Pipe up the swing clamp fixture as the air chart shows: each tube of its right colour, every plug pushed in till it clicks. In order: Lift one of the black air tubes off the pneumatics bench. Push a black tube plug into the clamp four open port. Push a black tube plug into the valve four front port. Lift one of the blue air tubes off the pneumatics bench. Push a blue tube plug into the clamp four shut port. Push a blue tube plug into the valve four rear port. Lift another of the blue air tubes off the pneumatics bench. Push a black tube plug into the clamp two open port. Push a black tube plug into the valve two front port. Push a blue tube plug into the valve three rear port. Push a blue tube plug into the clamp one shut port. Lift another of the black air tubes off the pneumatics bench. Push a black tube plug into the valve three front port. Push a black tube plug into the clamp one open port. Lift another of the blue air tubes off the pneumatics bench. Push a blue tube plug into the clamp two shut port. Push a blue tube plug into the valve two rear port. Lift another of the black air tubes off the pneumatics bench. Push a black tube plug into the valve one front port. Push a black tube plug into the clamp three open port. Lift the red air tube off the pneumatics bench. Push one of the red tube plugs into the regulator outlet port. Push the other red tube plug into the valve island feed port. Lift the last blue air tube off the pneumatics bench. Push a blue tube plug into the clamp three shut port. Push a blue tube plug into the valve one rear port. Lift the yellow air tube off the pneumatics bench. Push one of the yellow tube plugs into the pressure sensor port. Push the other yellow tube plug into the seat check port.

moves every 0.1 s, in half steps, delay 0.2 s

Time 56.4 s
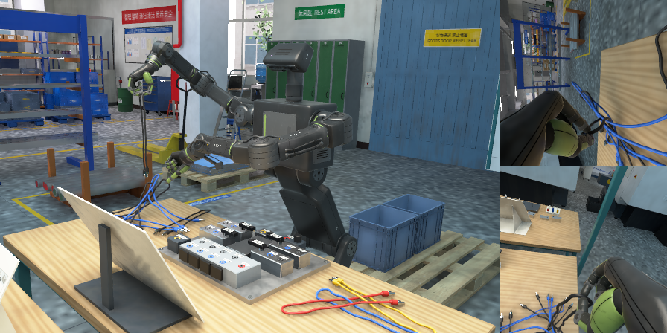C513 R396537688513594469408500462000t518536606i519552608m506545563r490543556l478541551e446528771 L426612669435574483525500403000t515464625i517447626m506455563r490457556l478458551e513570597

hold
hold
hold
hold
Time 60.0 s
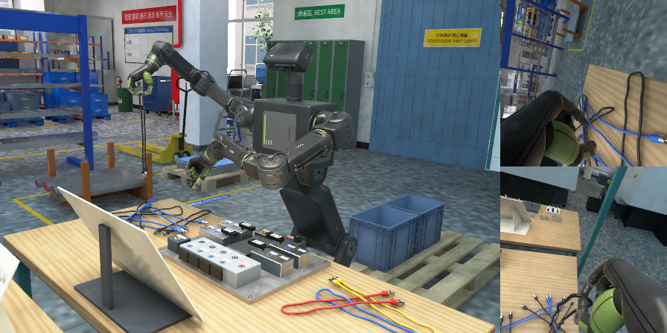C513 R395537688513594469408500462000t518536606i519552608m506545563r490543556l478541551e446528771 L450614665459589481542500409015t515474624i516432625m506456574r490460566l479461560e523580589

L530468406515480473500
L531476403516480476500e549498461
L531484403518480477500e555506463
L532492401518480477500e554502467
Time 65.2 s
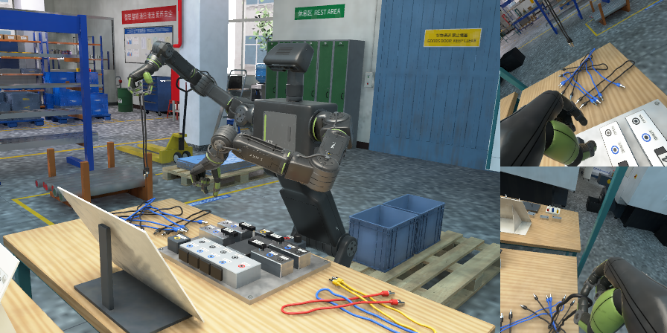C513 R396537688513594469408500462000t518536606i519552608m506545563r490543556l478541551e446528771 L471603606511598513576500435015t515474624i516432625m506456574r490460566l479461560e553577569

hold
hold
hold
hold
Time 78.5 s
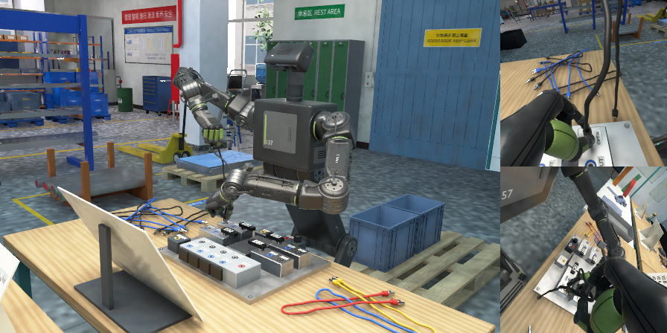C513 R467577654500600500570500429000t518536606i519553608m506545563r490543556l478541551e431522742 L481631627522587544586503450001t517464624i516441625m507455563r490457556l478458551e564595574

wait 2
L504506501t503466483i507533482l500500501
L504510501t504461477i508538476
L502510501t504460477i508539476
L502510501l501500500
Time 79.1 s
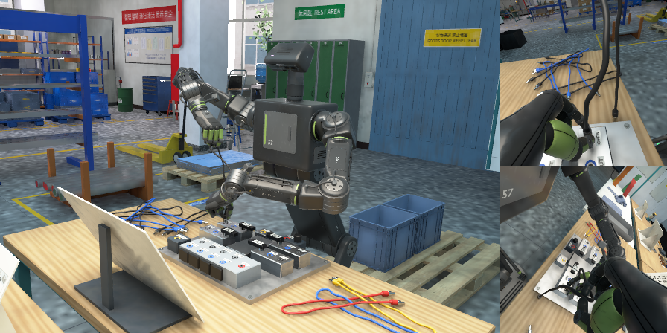C513 R467578654500600500570500429000t518536606i519553608m506545563r490543556l478541551e431522742 L481631628522587544586503450001t517464624i516441625m507455563r490457556l478458551e564595574

Li509540475
hold
L504504501
L504500501t502469485i506532484e500494496
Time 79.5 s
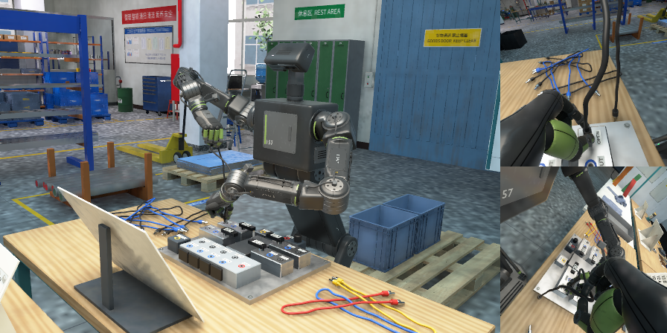C513 R467577654500600500570500429000t518536606i519553608m506545563r490543556l478541551e431522742 L481631627522587544586504450000t517463623i516441625m507455563r490457556l478458551e564595574

Lt501489496i502512496
Lt500501500i500499500
Lt500503500i499497500
Lt500503500i500496500
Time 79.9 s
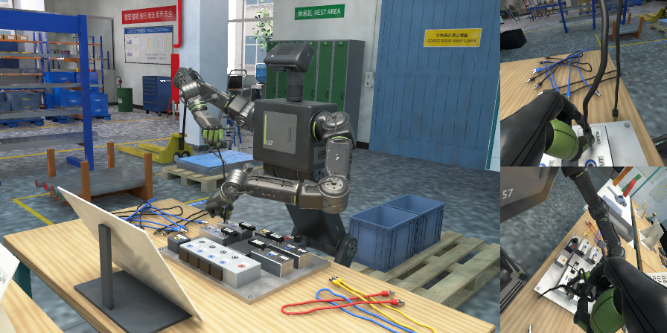C513 R467578654500600500570500429000t518536606i519553608m506545563r490543556l478541551e431522742 L481631627522587544586503450002t516464624i516440625m507455563r490457556l478458551e564594573

hold
L502498501i500499500
Li500502500
L502496501
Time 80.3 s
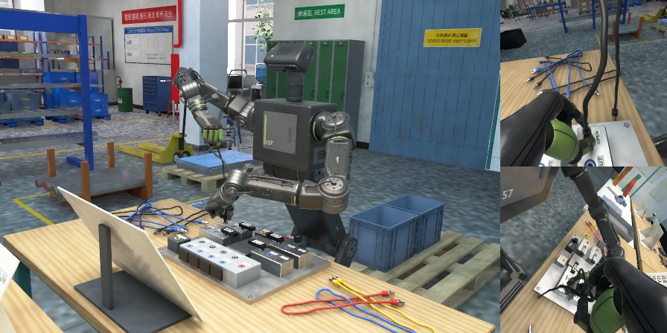C513 R467578654500600500570500429000t518536606i519553608m506545563r490543556l478541551e431522742 L482631628522587543586503450007t516468624i516436625m507455563r490457556l478458551e564595574

L503488499
L504480500499500497500
L504478500497500497500t500502500m500500501r500501501l500500501
L504480500497500497500i500499500m500502503r500502502l500502502
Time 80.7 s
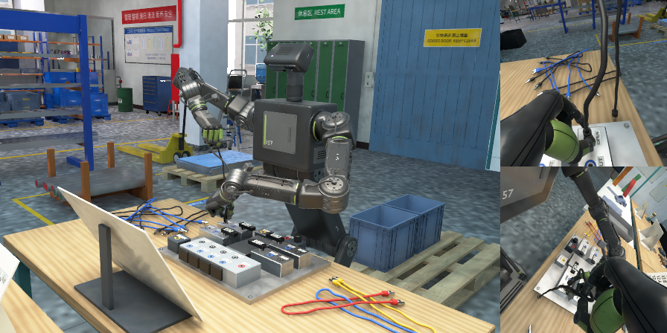C513 R467578654500600500570500429000t518536606i519553608m506545563r490543556l478541551e431522742 L482629627523587543586502450006t516468624i516438625m507455563r490457556l478458551e563594573

L504486500t500502500m500501505r500502504l501502503
Lt499502500i499498500l500501502
Lm500500507l501501505
Lt499497500i500504500m500500507r500501507l501501506
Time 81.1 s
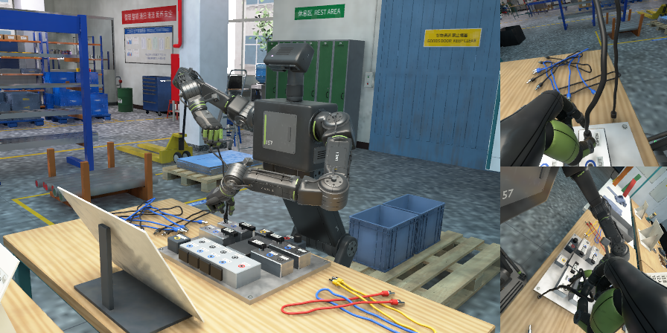C513 R467578654500600500570500429000t518536606i519553608m506545563r490543556l478541551e431522742 L482627627524588542587500450009t516470624i516437625m507456567r490459559l478460554e563592572

Lt499497501
Lt500497501i501505500l500500502
Lt500497500i501505500
Lt500495500i500504500
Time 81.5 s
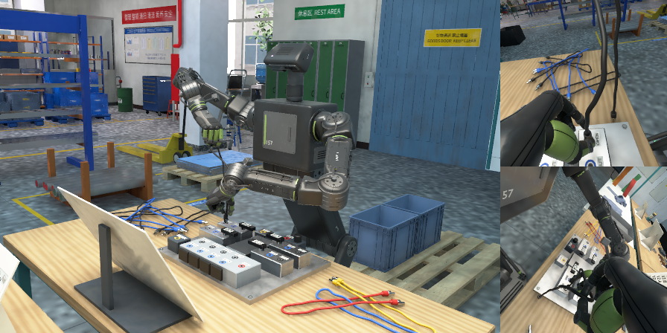C513 R467578654500600500570500429000t518536606i519553608m506545563r490543556l478541551e431522742 L482627627524587542586500450005t515468625i516440625m507457574r490460566l479461560e563592572

L502498501t500495500i500505500
Lt500496500i500505500
Lt500495500i501506500
Lt500494500i501506499
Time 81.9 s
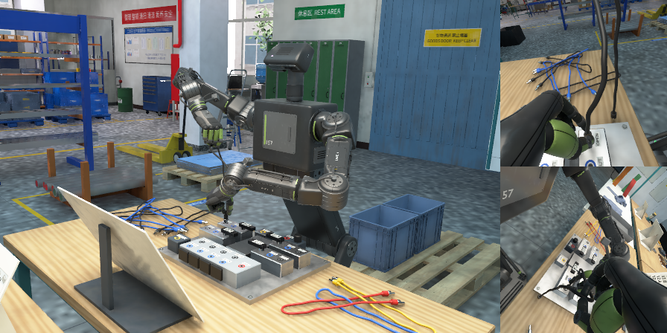C513 R467578654500600500570500429000t518536606i519553608m506545563r490543556l478541551e431522742 L482627627524587542586500450000t515464625i516444626m507456574r490460566l479461560e563592572

Lt500492499i500502499
Lt501487496i502511496
Lt502471487i505528487m500500498r500500498l500500498
Lt505456476i509540475m500500497r500500497l501500497
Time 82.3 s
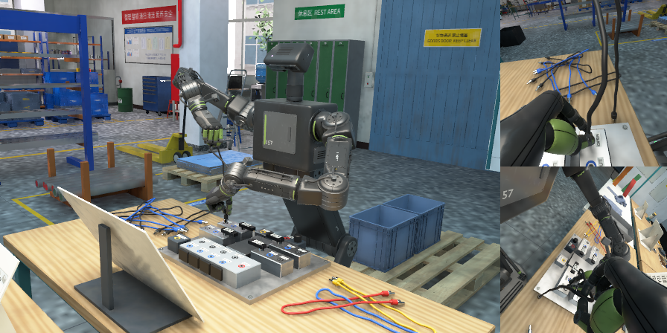C513 R467578654500600500570500429000t518536606i519553608m506545563r490543556l478541551e431522742 L482626627524588542587500450000t515464626i516447626m507456574r490460566l479461560e563592572

Lt506451470i510544468m500500497r500500497
Li510544469m500500497r500500497l501499497
L504508500t506452471m500500497r500500497
L504516500m500500497r500500497l500500498
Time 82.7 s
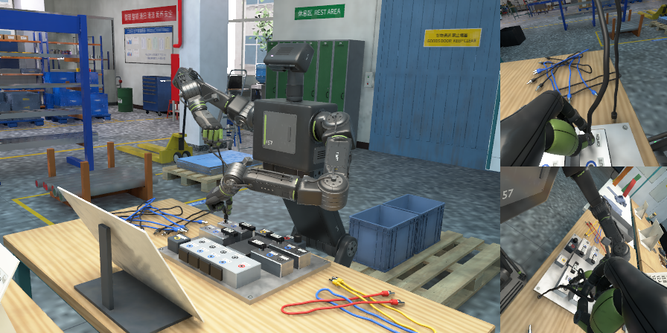C513 R467578654500600500570500429000t518536606i519553608m506545563r490543556l478541551e431522742 L482626627524588542587500450000t516463625i516448626m507456570r490460562l479460556e563592572

L504520500m500500497r500500497l500500498
L506522500m500500497l500500498
L506524500m500500497r500499497l500499498
L506524500m500500497l500499498
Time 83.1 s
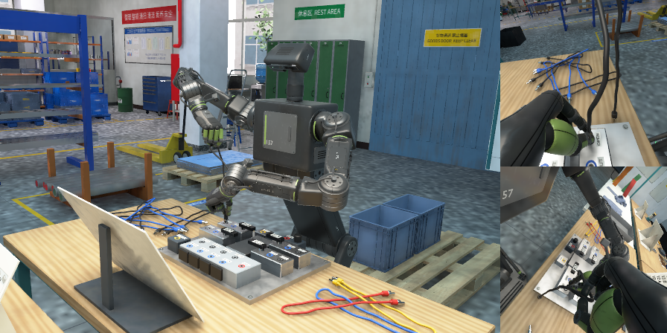C513 R467577654500600500570500429000t518536606i519553608m506545563r490543556l478541551e431522742 L482628627524587542586501450000t516462625i517447626m507456566r490460559l479460553e563593573

Lm500499498
Lm500499498r499499499l500499499
hold
Lr500498499
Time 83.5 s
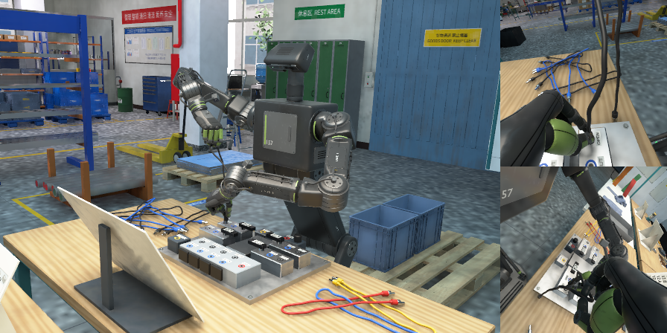C513 R467578654500600500570500429000t518536606i519553608m506545563r490543556l478541551e431522742 L482629627524587543587501450000t516462625i517447626m507455563r490459557l478459551e563593573

hold
hold
L506512500t505457475i509541473m500500501
L506506500t502477489i504520490m500501505r500501502l501502502
L506504500t500502498i500494499m500502508r500502505l500501504
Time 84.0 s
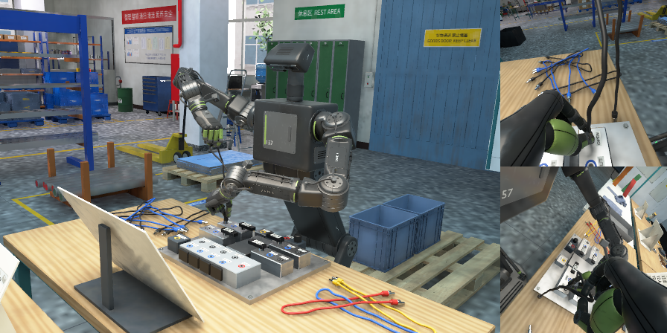C513 R467578654500600500570500429000t518536606i519553608m506545563r490543556l478541551e431522742 L482628627524587543587501450000t516462625i517447626m507455563r490457556l478458551e563593573

R504498501 L506504500t499511499i498485499m500500506r500502509l500502505
R505498510 L504500500t499513500i499485499m500500503
R505500519 L503494499i498487500m500500502l500500502
R506502524 L491486484t500504500i500496500m499500502l501500502
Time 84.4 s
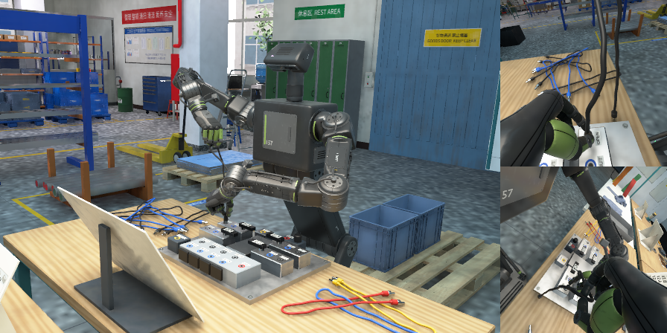C513 R467578655500600500570500429000t518536606i519553608m506545563r490543556l478541551e432523743 L482629627524587542586500450010t515471624i515435625m507456570r491460564l478461556e563593573

R504502523 L477480470i500501500m499500502
R503500514 L450476468t500499500m500500502l500500502
L427478472501500498500m500500502l500500502
L415486482
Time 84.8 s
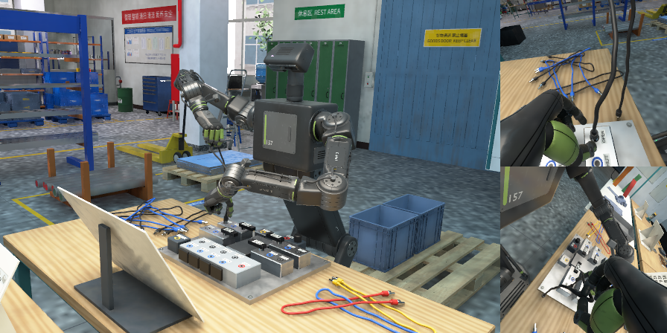C513 R467578659500600500570500429000t518536606i519553608m506545563r490543556l478541551e432525747 L476625622524587542586500450016t515475624i515431625m506457572r490460566l479461558e558591573

L413496492
L426502497500500500500e426484531
L445504498e443484525
L470502499
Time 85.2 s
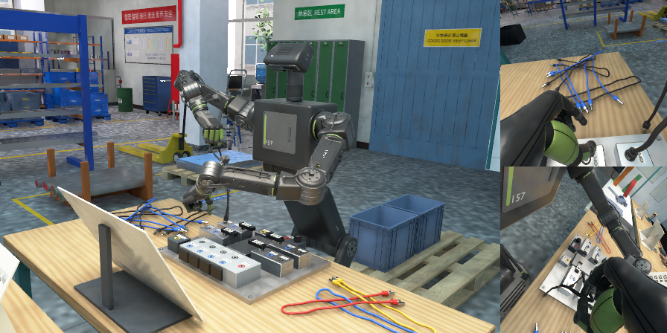C513 R467578659500600500570500429000t518536606i519553608m506545563r490543556l478541551e432525747 L460624619526587543586500449015t515474624i515432625m506457574r490460566l479461560e540588579

hold
hold
hold
L513508516498508499500
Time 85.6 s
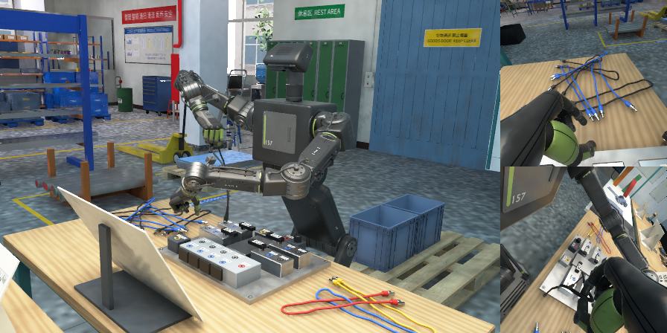C513 R467578659500600500570500429000t518536606i519553608m506545563r490543556l478541551e432525747 L454624619526587543586500449015t515474624i515432625m506457574r490460566l479461560e536587581

L526518534497516497500
L535524548496522494500
L539526554493526495500
L540528556493528495500
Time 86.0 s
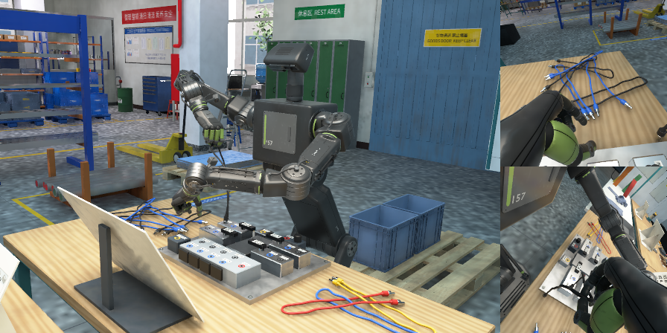C513 R467578659500600500570500429000t518536606i519553608m506545563r490543556l478541551e432525747 L458628625532587538581496441015t515474624i515432625m506457574r490460566l479461560e536589582

L540528556495526496500
L540528556495526496500
L542528557493528495500
L542526557493528495500e485506516
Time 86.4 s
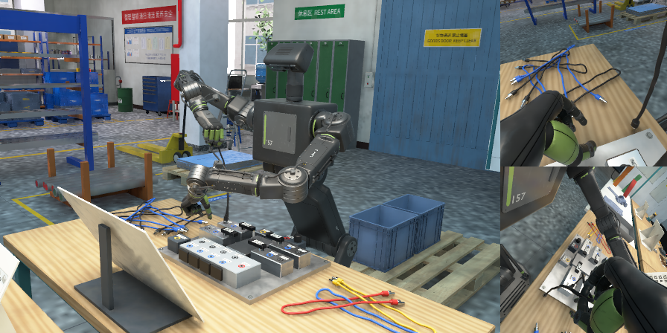C513 R467578659500600500570500429000t518536606i519553608m506545563r490543556l478541551e432525747 L466634636540587528569492428015t515474624i515432625m506457574r490460566l479461560e534592585

L544526553493526497500e488506515
L544522543494520498500e496508509
L543518532496512499500
L537510521498506499500
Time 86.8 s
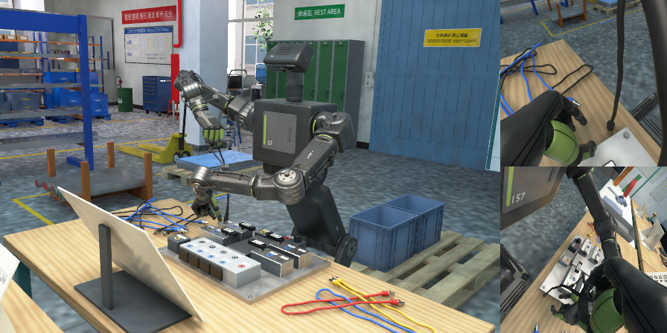C513 R467578659500600500570500429000t518536606i519553608m506545563r490543556l478541551e432525747 L475640647547587515553486416015t515474624i515432625m506457574r490460566l479461560e532594588

L529504513
L516500508
hold
L502498501
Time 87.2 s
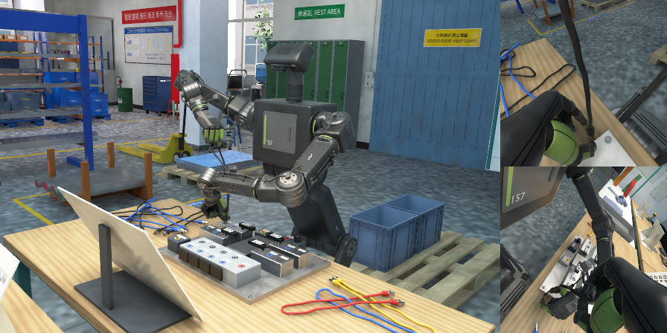C513 R467578659500600500570500429000t518536606i519553608m506545563r490543556l478541551e432525747 L482642651548587511549484414015t515474624i515432625m506457574r490460566l479461560e535595587

hold
hold
L504500500
L504502500t500496500i500503500
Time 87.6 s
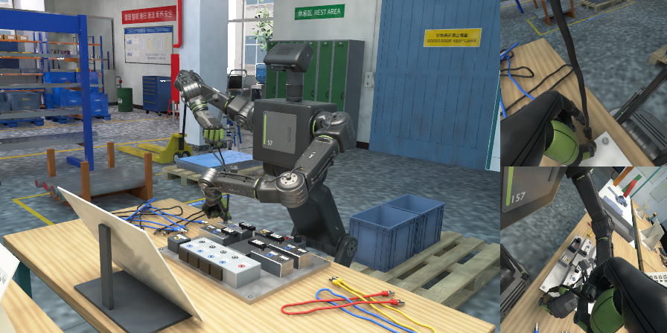C513 R467578659500600500570500429000t518536606i519553608m506545563r490543556l478541551e432525747 L482642651548587512549484414015t515474624i515432625m506457574r490460566l479461560e535596588

hold
Lt500496500i500503500
Lt500496500i500503500
L503498499i500503500
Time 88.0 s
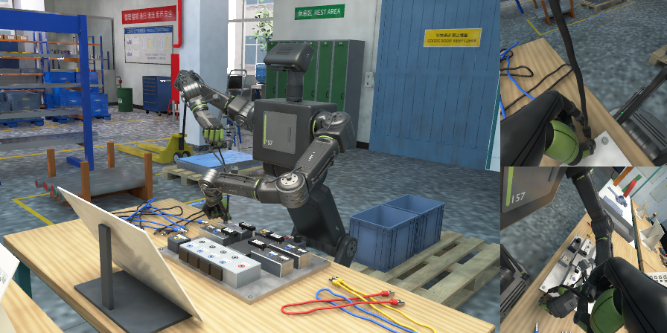C513 R467578659500600500570500429000t518536606i519553608m506545563r490543556l478541551e432525747 L482643651548587512549484414009t515470624i515434625m506457574r490460566l479461560e535596588

Lt500496500i500503500
Lt500496500i500503500
Lt500496500i500504500
Lt500496500
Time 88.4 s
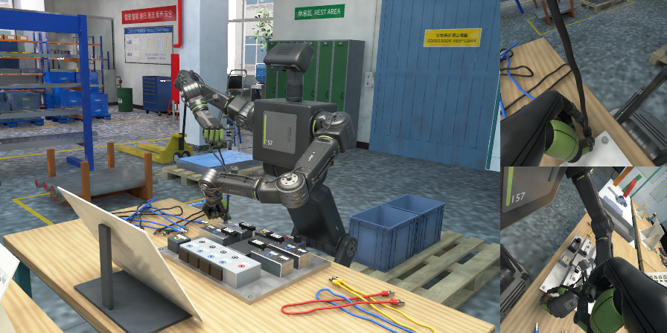C513 R467578659500600500570500429000t518536606i519553608m506545563r490543556l478541551e432525747 L482643651548587512549484414004t515466624i516437625m506457574r490460566l479461560e535596587

Lt501493498i501507498m500500499l500500499
Lt502483494i503516494m500500497r500500497l500500497
Lt502476489i504523489l501500497
Li504522490m500500497r500500497
Lt503476490i505523490m500500497r500500497l501499498
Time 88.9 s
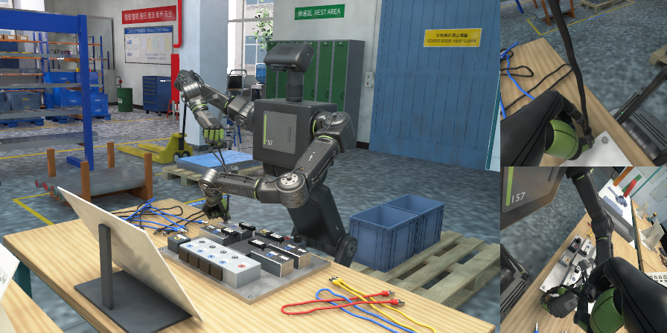C513 R467578659500600500570500429000t518536606i519553608m506545563r490543556l478541551e432525747 L482643651548587512549484414000t515463624i515440625m506456571r491460563l479461557e535596587

Lm500500497l500500498
Lm500500497r500500497l500500498
Lm500500497r499500497l500500498
R504496495498502499500 L502496501
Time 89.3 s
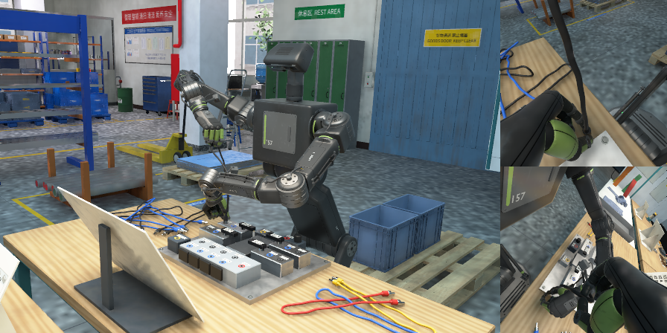C513 R467578659500600500570500429000t518536606i519553608m506545563r490543556l478541551e432525747 L482643651548587512549484414000t514463624i516440625m506456568r491460560l479461555e535596587

R507488471491508495500 L502486501m500500497r500499498l500499498
R512482447485516490500 L503476499
R515478435482520486500 L503472497
R515478433482520486500 L503472497t505476490i504523491m500499498r499499499l500499499
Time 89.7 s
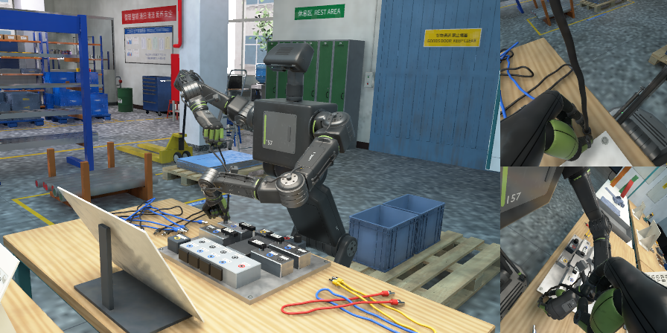C513 R468576653503600494566493425000t518536606i519553608m506545563r490543556l478541551e432524744 L482641651548587511549484414000t514463624i516440625m506456564r490459558l479460552e535595587

R517480440481520488500 L501468487502494501500
R520482448479520488500 L499464476502488501500
R523484453479520488500 L500464472502486501500t505477490r500499499
R524484456479520488500 L502464468502486501500
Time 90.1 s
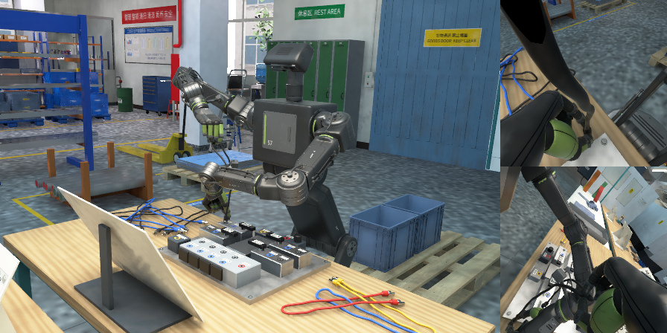C513 R471572640510598481554478419000t518536606i519553608m506545563r490543556l478541551e431520739 L482635649547587514552485416000t514463624i518440625m506455563r490458557l478459552e536592584

R536484462481522488500 L499464446504480501500
R550488476483520489500 L496462421504474501500
R554492506488512493500 L497466409504470501500t507477490i502524489r500499500
R546494531 L498472407504470501500
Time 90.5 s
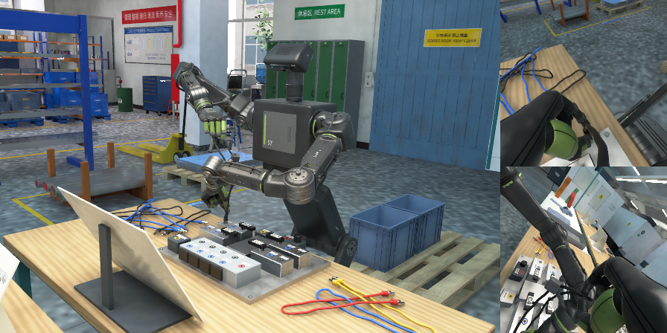C513 R477569631515592465539462416000t518536606i519553608m506545563r490543556l478541551e437509734 L481628639544587522563487423000t514462623i519440625m506455562r490458556l478459551e544589578

R530494539 L495474408503470503500t504476490e548480471
R514494531 L495474403501470503500e547476473
R500494504 L496474400501470503500
R492494477 L496474404503470503500
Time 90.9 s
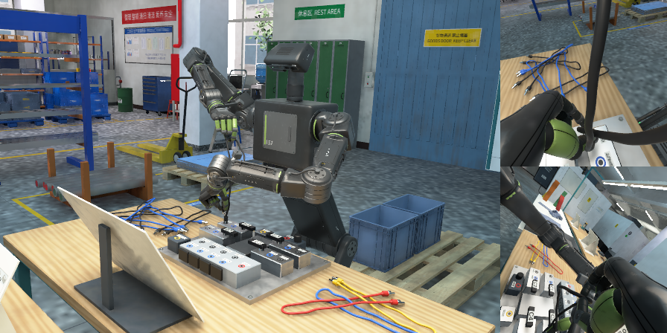C513 R485568637516591461535458416000t518536606i519553608m506545563r490543556l478541551e444502739 L479622620536587533579490439000t519461623i515438625m506455562r490457556l478459551e554585572

R489494457 L496476404503470503500
R489494446 L498474407503470503500
R491498441 L499472409503472503500
R491500441 L496474411500470504500
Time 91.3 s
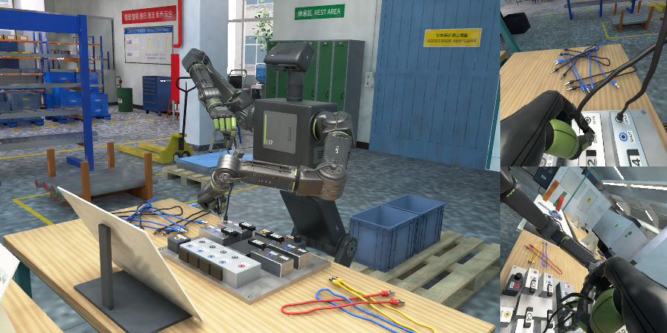C513 R483567631516591461535458416000t518536606i519553608m506545563r490543556l478541551e441503732 L477616599525587543591494459000t516461623i515438625m506455562r490457556l478458551e562582568

R491504441 L494478410500470504500
R490508443 L491484413500470504500
R489510446 L480502424500472504500e494492498
R485508449 L472522440500474504500e487500501
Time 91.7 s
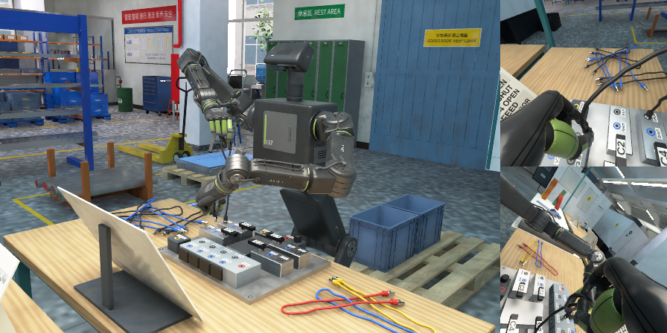C513 R481568615516591462535458416000t518536606i519553608m506545563r490543556l478541551e439505719 L475611577511587549599497483000t516461623i515438625m506455562r490457556l478459551e565580567

R484508457e474542462 L469536469499480502500
R485508466e471546469 L474540496499486502500
R488504482e481530482 L484526509
R497500497e494512493 Lt504478490
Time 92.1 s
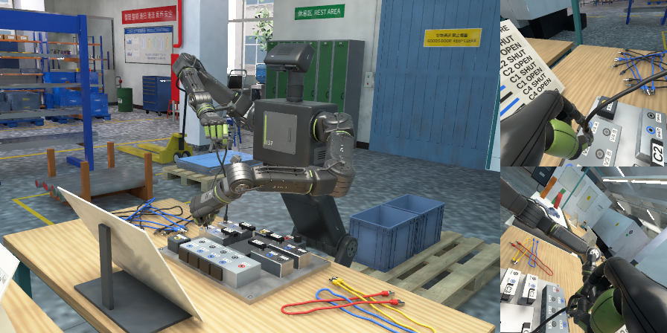C513 R478570606516591462535458416000t518536606i519552608m506545563r490543556l478541551e434512710 L469617568502586551600499497000t515461623i515438625m506455562r490457556l478459551e563581568

Re499504497
hold
L502498501
hold
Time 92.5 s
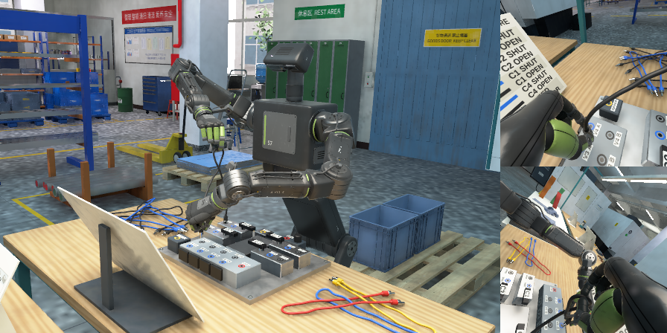C513 R477571604516591461535458416000t518536606i519552608m506545563r490543556l478541551e434513710 L468619569501586550600500499000t517461623i515438625m506455562r490457556l478459551e563582568

hold
R500500504 L499498504
L498498506
hold
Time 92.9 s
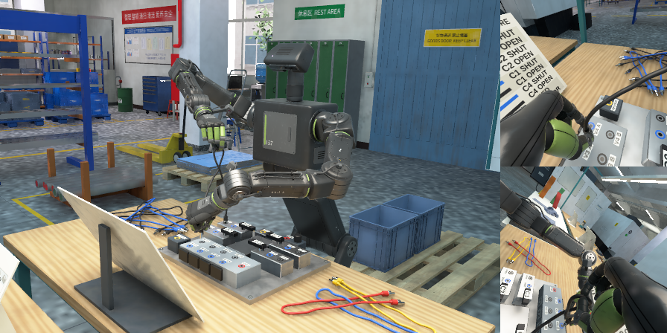C513 R476571604516591461535458416000t518536606i519552608m506545563r490543556l478541551e433513710 L467620569501586550600500499000t517461623i515438625m506455562r490457556l478459551e562582568

hold
R501498503
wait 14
R502494511 L501500526493498502500
R502492518 L498502549484500502500
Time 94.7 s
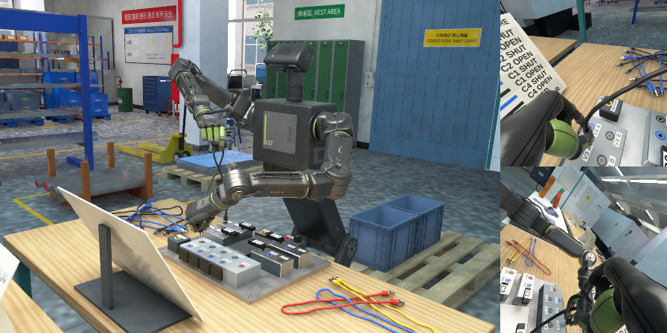C513 R476571604516591461535458416000t518536606i519552608m506545563r490543556l478541551e433513710 L467620569501586550600500499000t517461623i515438625m506455562r490457556l478459551e562582568

R502492518 L499510558480500503500
R499496514 L500514556482500502500
R498500506 L500522539489500502500
R497502497 L500524517493500502500
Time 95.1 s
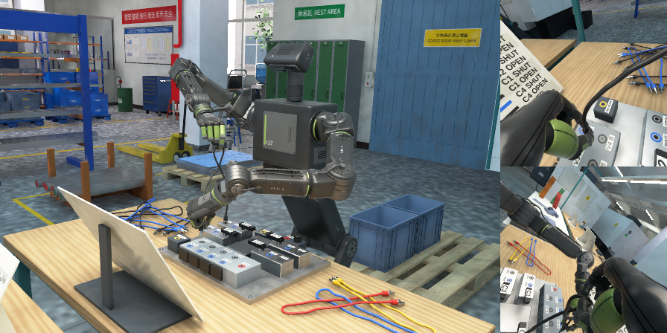C513 R476570607516591461535458416000t518536606i519553608m506545563r490543556l478541551e433513713 L467622578499592540600501499000t517461623i515438625m506455562r490457556l478459551e567583568

R496502488 L500520504
R498504484 L501514503
R496504481 L502514501
R496504483 L502514501
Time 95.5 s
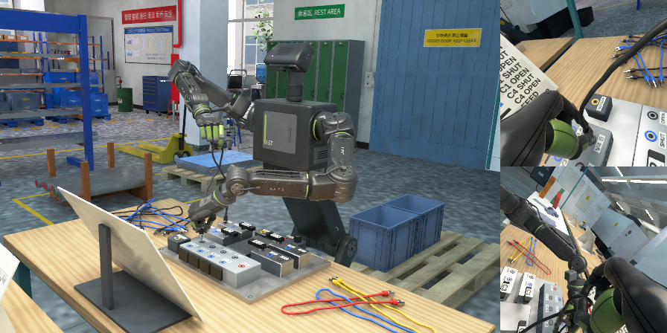C513 R475570606516591461535458416000t518536606i519553608m506545563r490543556l478541551e432516711 L466627581499593536600502500000t517461623i515438625m506455562r490457556l478459551e567585568

R498502489 L503514503
hold
hold
hold
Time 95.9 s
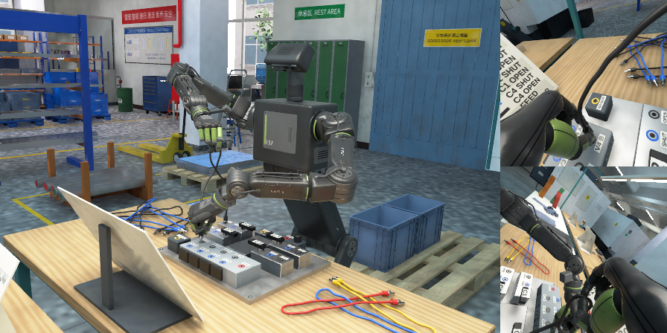C513 R474571602516591461535458416000t518536606i519553608m506545563r490543556l478541551e431517709 L466628581498593536600503500000t518461623i515438625m506455562r490457556l478459551e567585569

R505494519 L506498502
R510488534 L504484501
R513484539 L503464499
R515486534 L501448492
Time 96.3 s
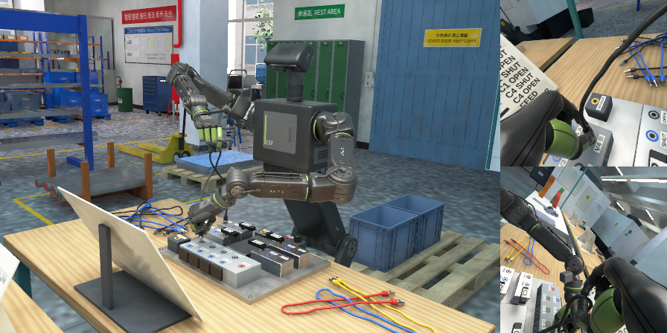C513 R475571605516591461535458416000t518536606i519553608m506545563r490543556l478541551e432515712 L466627581499593536600502499000t518461623i515438625m506455562r490457556l478459551e567585568

R509494510 L502460473
R504504484 L502480456t500478491
R500510472 L501494453
R499508476 L500498461
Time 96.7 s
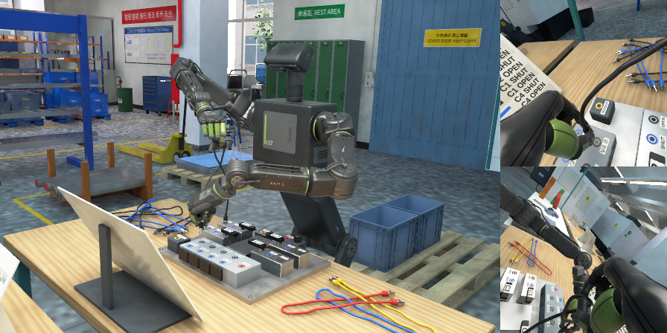C513 R477569609516591461535458416000t518536606i519553608m506545563r490543556l478541551e433513713 L467620577499593536600502500000t518461623i515438625m506455562r490457556l478459551e566581567

R500504489 L501498481
R502498501
hold
hold
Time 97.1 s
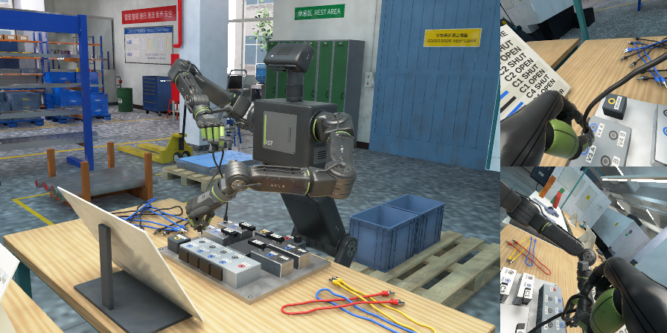C513 R476571604516591461535458416000t518536606i519553608m506545563r490543556l478541551e433514710 L466620570499593536600502499000t517462624i515439625m506455562r490457556l478459551e565581567

L502498501
Lt502477490i505525490
hold
L502498501
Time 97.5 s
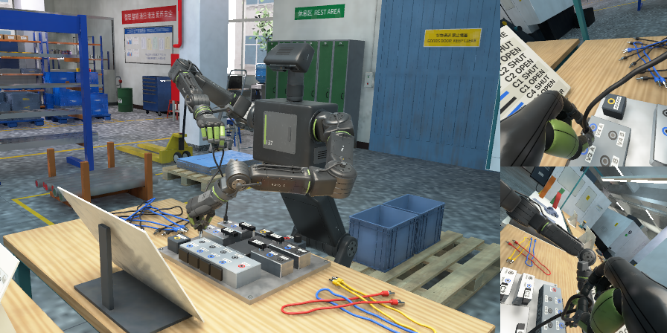C513 R476571604516591461535458416000t518536606i519553608m506545563r490543556l478541551e433514710 L467619570499593536600502499000t517462624i515439625m506455562r490457556l478459551e565581567

hold
hold
hold
hold
hold
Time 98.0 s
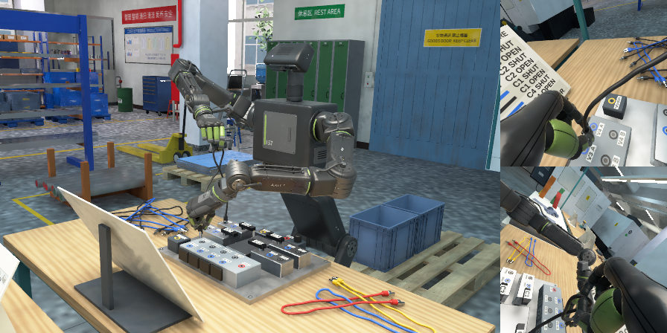C513 R476571604516591461535458416000t518536606i519553608m506545563r490543556l478541551e433514710 L467619570499593536600502499000t517462624i515439625m506455562r490457556l478459551e565581567

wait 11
R503496510e498500506 L501500524499500504500
R502494518e499500513 L502504544498500506500
R502492518e497502514 L503514553497500507500e517508500
R499496513e495506509 L502520550497500507500
